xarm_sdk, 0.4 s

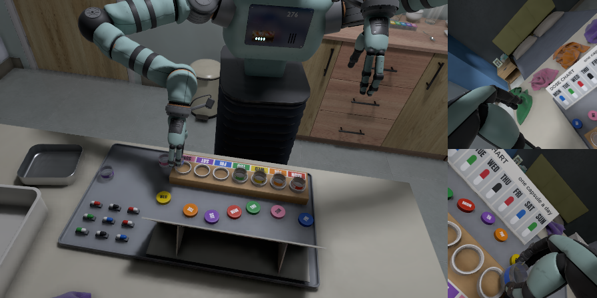R 445 -271 92, 0 0 -100, 99 -15 0, 28, tips 13 20 104, 18 59 105, 3 62 105. L 474 106 391, 0 0 -100, -100 0 0, 81, tips 13 10 103, 18 -89 104, 3 -90 105. Base. Camera 1042 -196 721, -71 5 -70, 0 100 7
right.set_servo_cartesian([444.8, -270.6, 91.8, 179.9, 0.0, 81.2])
right.set_gripper_position(296)
right.move_thumb(12.8, 19.8, 104.2)
right.move_index(17.7, 59.2, 105.3)
right.move_middle(3.3, 61.6, 105.2)
left.set_servo_cartesian([474.2, 106.4, 390.6, 179.9, 0.0, -89.9])
left.set_gripper_position(850)
left.move_thumb(12.7, 10.3, 103.3)
left.move_index(17.8, -89.0, 104.3)
left.move_middle(3.4, -89.5, 105.2)
base.move(0.0, 0.0, 0.0)

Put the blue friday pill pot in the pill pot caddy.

right.set_servo_cartesian([451.2, -178.7, 89.3, 179.8, 0.0, 81.2])
right.set_gripper_position(141)
right.move_thumb(13.8, 34.9, 100.3)
right.move_index(17.1, 50.9, 103.5)
right.move_middle(3.6, 55.5, 103.6)
left.set_servo_cartesian([473.9, 106.8, 390.6, 179.9, 0.0, -90.0])
base.move(-0.2, -0.1, 0.0)
